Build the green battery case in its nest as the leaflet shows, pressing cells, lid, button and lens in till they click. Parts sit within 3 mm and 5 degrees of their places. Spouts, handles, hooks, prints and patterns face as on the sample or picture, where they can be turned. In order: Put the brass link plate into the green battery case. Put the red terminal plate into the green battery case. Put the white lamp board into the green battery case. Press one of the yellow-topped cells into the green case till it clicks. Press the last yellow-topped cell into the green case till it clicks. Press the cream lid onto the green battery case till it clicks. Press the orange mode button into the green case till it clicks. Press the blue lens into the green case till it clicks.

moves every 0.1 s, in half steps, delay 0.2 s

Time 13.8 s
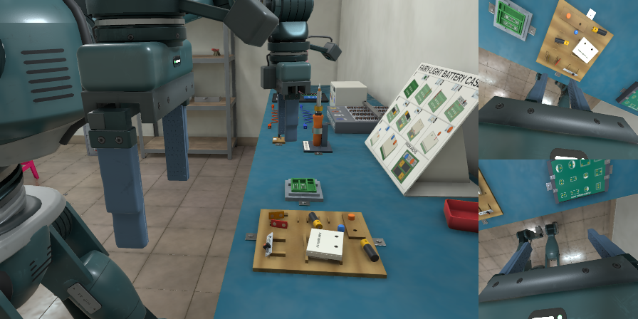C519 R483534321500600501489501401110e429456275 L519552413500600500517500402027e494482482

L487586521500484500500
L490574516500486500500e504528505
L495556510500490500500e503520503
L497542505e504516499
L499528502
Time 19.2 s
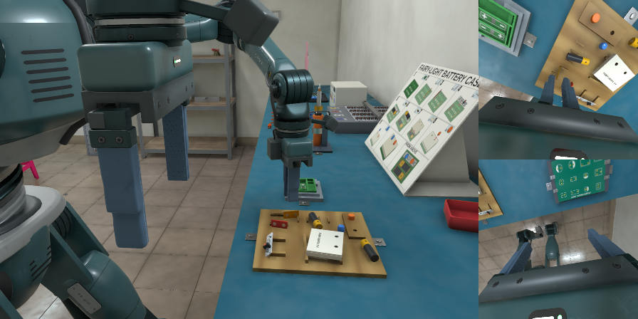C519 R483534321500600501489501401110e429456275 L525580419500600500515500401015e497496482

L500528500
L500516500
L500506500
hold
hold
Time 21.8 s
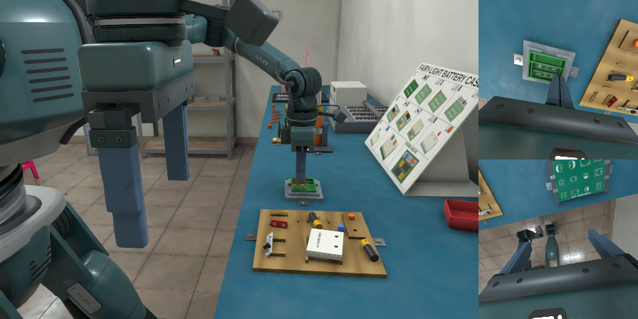C519 R483534321500600501489501401110e429456275 L534581448500600500489500401001e486497498

hold
hold
L500500500
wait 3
L499500498500502500500
L499502496
hold
L501504498
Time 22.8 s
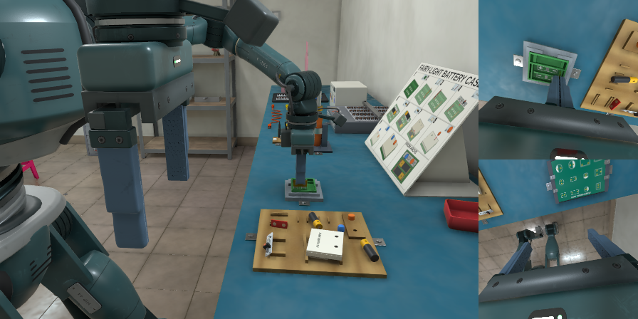C519 R483534321500600501489501401110e429456275 L534582448500600500488500401001e487497498

hold
L500504500
hold
L500504500
L500504500
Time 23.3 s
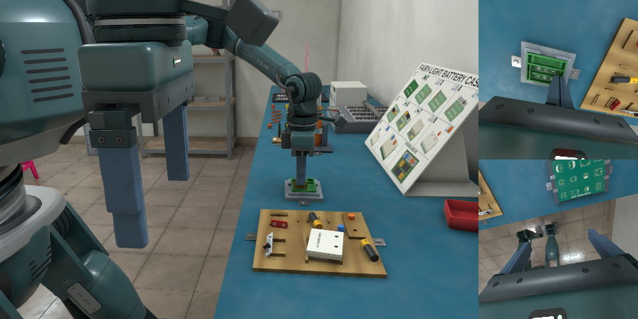C519 R483534321500600501489501401110e429456275 L534583448500600500488500401001e487498497

L500506500
L500508500
L500512500
L500516500
L500518500
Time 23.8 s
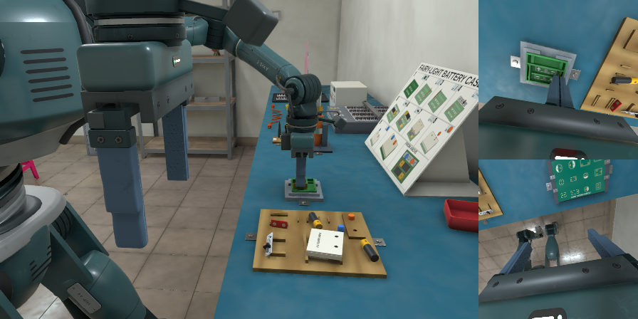C519 R483534321500600501489501401110e429456275 L534584448500600500488500401001e487498497

L500520500
L500522500
L500524500
L500526500
L502502499
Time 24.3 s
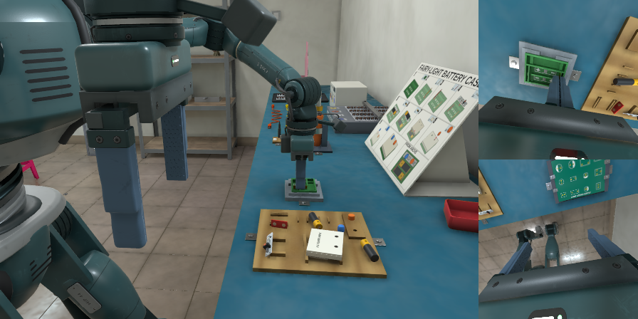C519 R483534321500600501489501401110e429456275 L534585448500600500488500401001e488499497

L500502500
hold
hold
hold
hold
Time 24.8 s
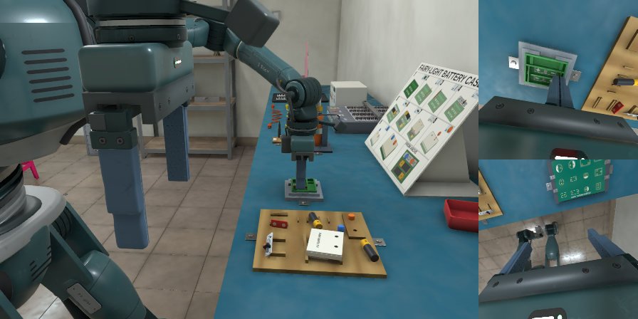C519 R483534321500600501489501401110e429456275 L534585448500600500488500401001e488499497

L500502500500500500512
hold
hold
hold
hold
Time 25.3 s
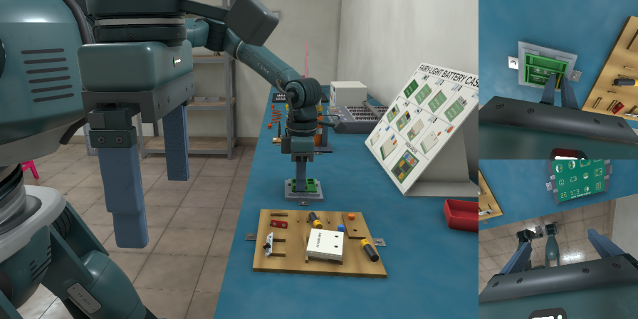C519 R483534321500600501489501401110e429456275 L534586448500600500488500401013e488499497

hold
L499488498
L496476493500502500500
L490464474500506500500
L481460451498508501503
L471470425498512501500
L461488407500516500500
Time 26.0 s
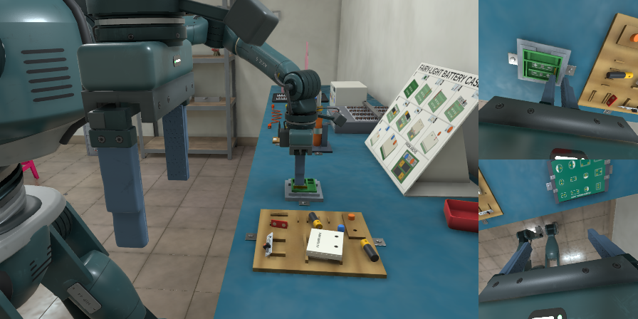C519 R483534321500600501489501401110e429456275 L531578440500600500483500401016e488496496

L457498400500518500500e536492445
L459500406500516500500e533490444
L464502417500514500500e529494445
L472504429498512501500
L477508446
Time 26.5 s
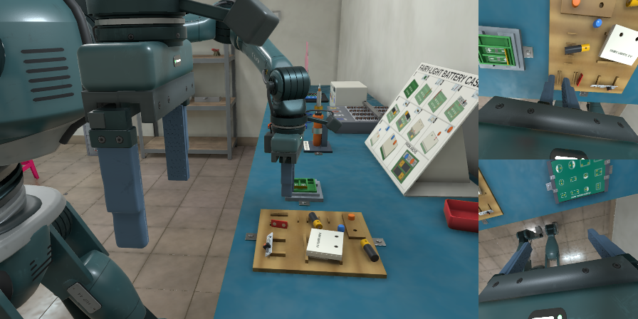C519 R483534321500600501489501401110e429456275 L522577418500600500470501405016e496494483

L485512463501504502500
L491512478
L497510489500500500500
L499508496
L498506501
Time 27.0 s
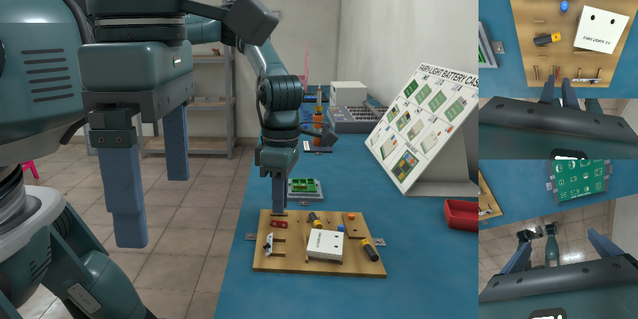C519 R483534321500600501489501401110e429456275 L518580409500600501467500406016e500496475

hold
hold
hold
L501508504
L502516506500498500500
L499524504
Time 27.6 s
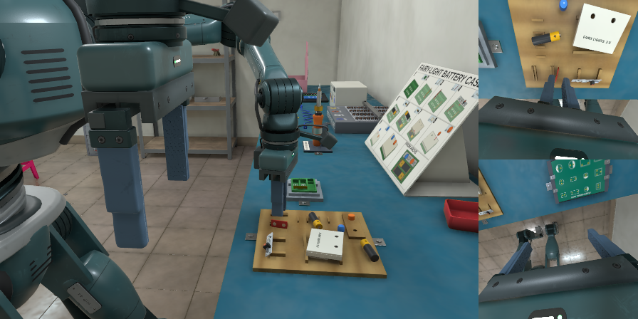C519 R483534321500600501489501401110e429456275 L518582410500600500467500406016e500497475

L499526502
L499520502
L501510502
L502504499
hold
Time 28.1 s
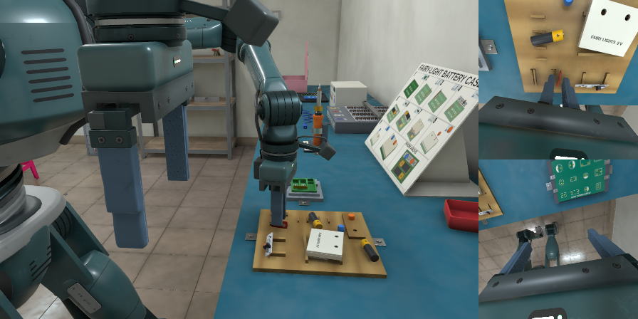C519 R483534321500600501489501401110e429456275 L518586410500600500468500405016e500500475

hold
L500500500498500501484
hold
hold
hold
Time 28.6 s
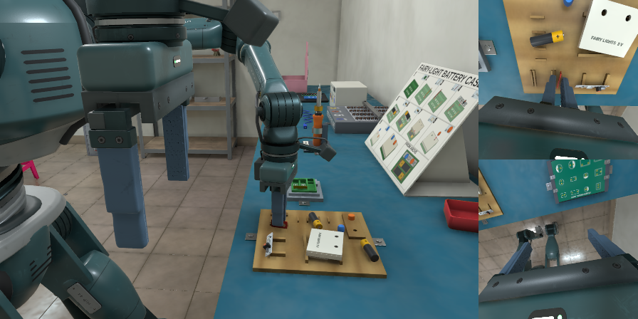C519 R483534321500600501489501401110e429456275 L518587410500600500468499405002e500500475

hold
hold
L500488500
L501476502
L503462511500498500500
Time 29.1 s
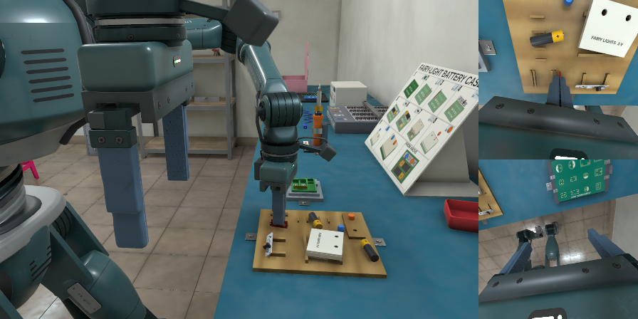C519 R483534321500600501489501401110e429456275 L518585410500600500468499405001e500499476

L508454527502494499500
L521462554502492499500
L529480581500490500500e469482557
L533494595500490500500e463494565
L533498596500490500500e462502562
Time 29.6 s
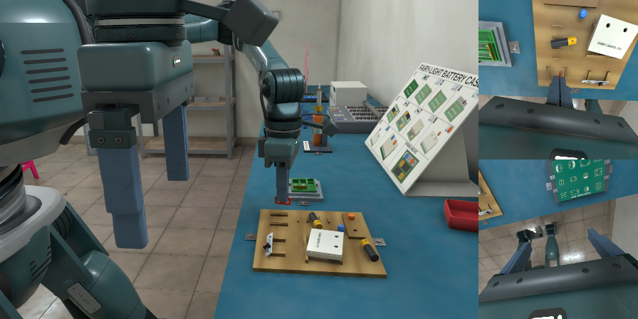C519 R483534321500600501489501401110e429456275 L523577424500600500474500403001e495494485

L534500598500490500500e462504555
L533500596502488499500
L532504591502488499500
L530506585502490499500
L525510574500492500500
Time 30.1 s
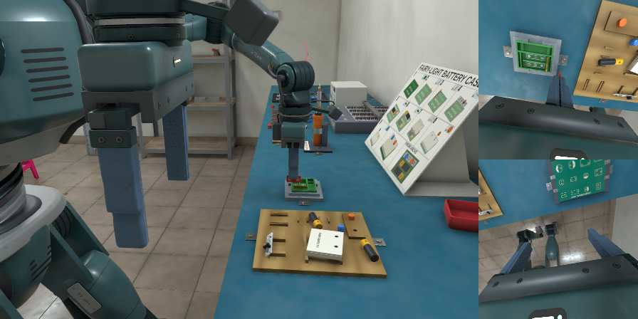C519 R483534321500600501489501401110e429456275 L532577448500600500484500401001e485495499

L521514561500494500500
L515516542
L510518526
L504516513
L502512506
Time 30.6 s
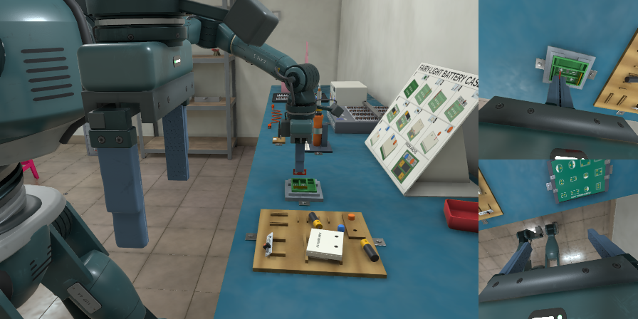C519 R483534321500600501489501401110e429456275 L536580460500600499487499401001e481498504

L501506502
L500504500
hold
hold
hold
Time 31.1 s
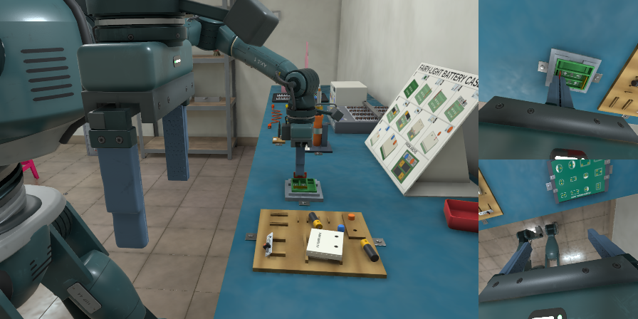C519 R483534321500600501489501401110e429456275 L536582461500600500487500401001e481499504

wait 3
L499502498
L499502498500498500500
L498504499
hold
L500504500
L501504502
L501504502
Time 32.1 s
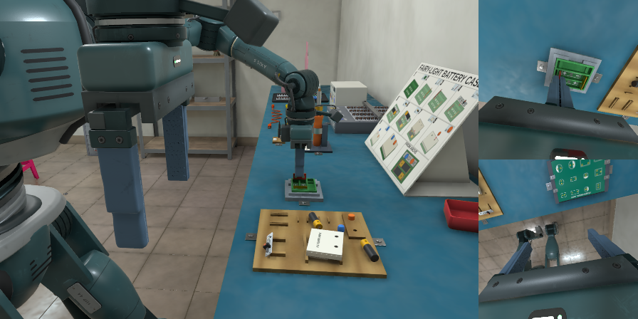C519 R483534321500600501489501401110e429456275 L536583461500600500488500401001e481499504

L501504502
L500506500
L500508500
L500508500
L500510500
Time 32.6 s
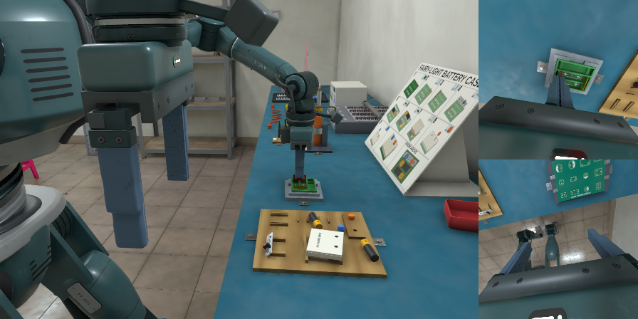C519 R483534321500600501489501401110e429456275 L536585461500600500488500401001e481500504

L500512500
L500512500
L500516500
L500522500
L500526500e508500491
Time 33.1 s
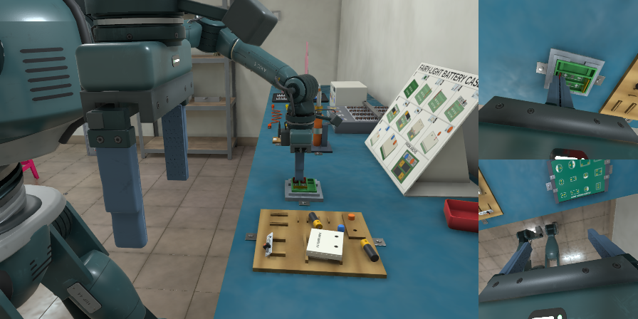C519 R483534321500600501489501401110e429456275 L536585461500600500488500401001e482500503

L502502501e500498500
Le499506502
hold
L500502500
hold
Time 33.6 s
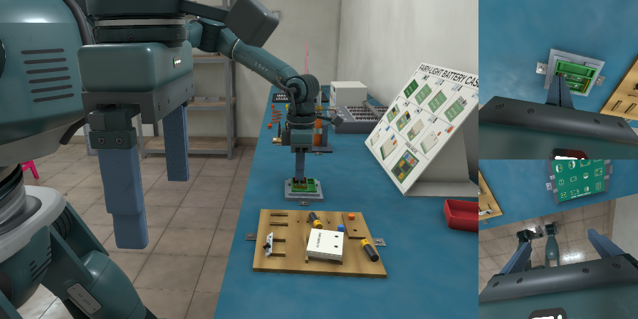C519 R483534321500600501489501401110e429455275 L536585461500600500488500401001e482500503

hold
L500500500
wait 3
L500500500500500500512
hold
hold
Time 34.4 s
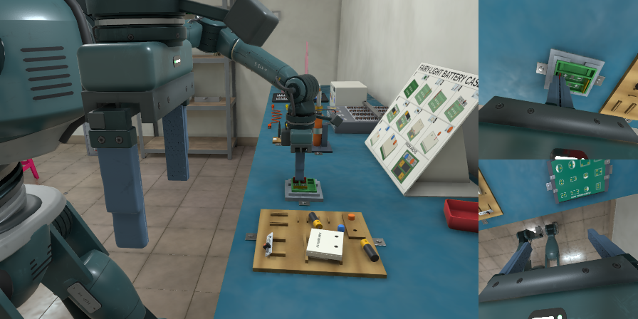C519 R483534321500600501489501401110e429455275 L536585461500600500488500401001e482500503

hold
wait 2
L499490498
L498478494500498500500
L492464475500482500500
L484458455500464500509
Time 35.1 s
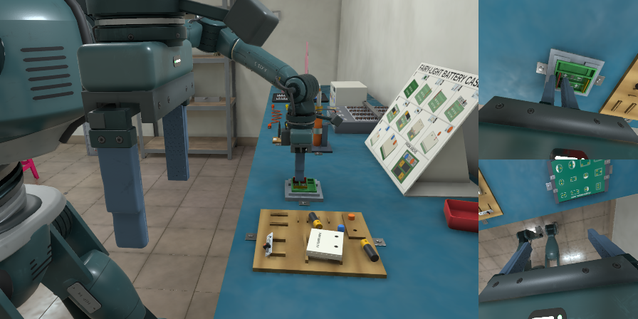C519 R483534321500600501489501401110e429455275 L536583460500600500489500401013e481499504

L475468426500448500500
L470484407500438500500
L467494397499432502500e540488452
L464500396499428502500
L465500398498428501500
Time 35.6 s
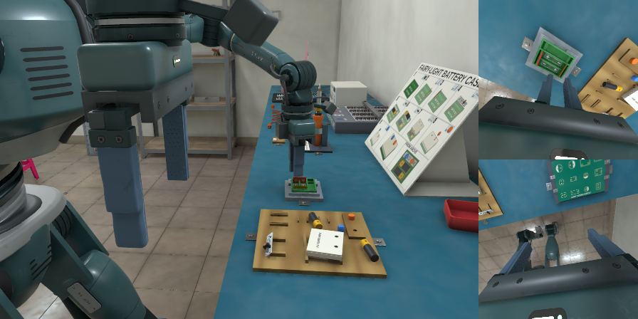C519 R483534321500600501489501401110e429455275 L529577441500600500535500406022e487496497

L465500398498430501500
L465500398498430501500
L465500398500428500500e537494424
L465500400500430500500e534490419
L469500405498434501500
